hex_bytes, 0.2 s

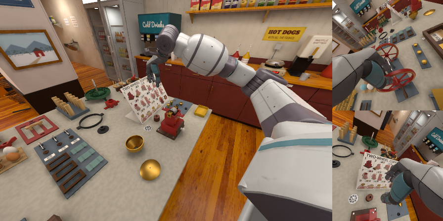R -70 267 636, 0 100 0, -51 0 86, 56, tips 21 20 153, 34 96 155, 9 96 154. L -823 406 -95, 0 100 0, -25 0 -97, 6, tips 22 -42 153, 35 -68 154, 8 -69 154. Base. Head -41 37. Camera 602, 0 61 80, 100 0 0

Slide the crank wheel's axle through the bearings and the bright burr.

8008008008008008008868008008008008008008008008008007FB78F800800800FFF800800800800800800800800800800800800800800
